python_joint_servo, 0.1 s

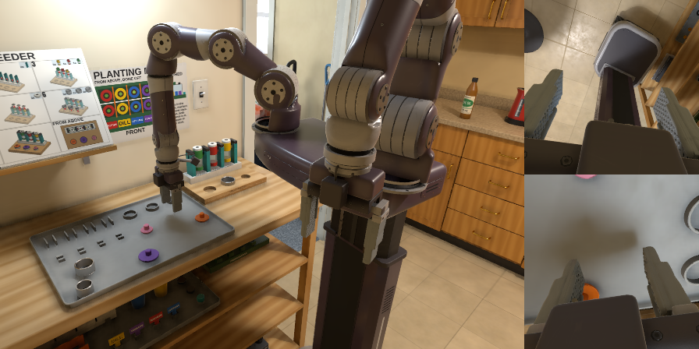R joints 47 54 20 106 45 0 -99, 283 -430 950, 0 -1 -100, 11 -99 1, 62. L joints 17 -17 36 124 0 37 0, 280 256 1214, -1 0 -100, 29 -96 0, 94. Torso joints 920. Base. Camera 651 560 1538, -54 -73 -42, -81 58 3
right.servo_j([0.823, 0.948, 0.349, 1.845, 0.784, -0.007, -1.721])
right.gripper.move(0.062)
left.servo_j([0.297, -0.295, 0.633, 2.159, -0.004, 0.648, 0.003])
left.gripper.move(0.094)
torso.move(0.920)
base.move(0.000, 0.000, 0.000)

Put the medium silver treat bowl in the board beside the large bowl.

right.servo_j([0.780, 1.030, 0.196, 1.903, 0.792, 0.006, -1.686])
left.servo_j([0.297, -0.295, 0.633, 2.159, -0.003, 0.649, 0.002])
